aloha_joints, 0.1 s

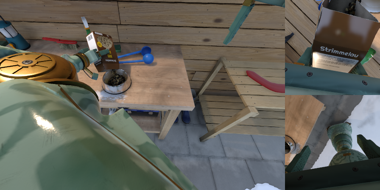R joints 129 0 -96 72 -94 117 -147, 406 53 1296, 0 0 -100, 0 -100 0, 110. L joints 78 128 -118 129 -39 -36 -4, 275 587 1068, 87 38 -32, -50 68 -54, 66. Torso joints 403. Camera 83 55 1431, 39 43 -81, 75 -67 1
[1.368, 2.232, -2.065, 2.255, -0.673, -0.634, -0.073, 0.60, 2.254, -0.005, -1.680, 1.258, -1.638, 2.040, -2.569, 1.00, 0.403]

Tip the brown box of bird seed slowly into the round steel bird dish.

[1.432, 2.245, -2.140, 2.252, -0.803, -0.661, -0.048, 0.57, 2.254, -0.005, -1.680, 1.258, -1.638, 2.040, -2.568, 1.00, 0.403]
